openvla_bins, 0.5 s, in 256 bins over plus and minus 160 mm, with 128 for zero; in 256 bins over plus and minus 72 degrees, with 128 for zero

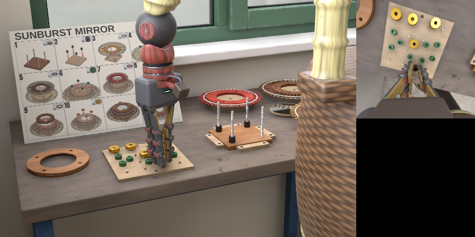R -34 80 1093, 3 94 33, 79 -23 57, 13. Camera 474, -3 -94 -33

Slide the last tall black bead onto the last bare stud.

132 79 114 128 128 128 18
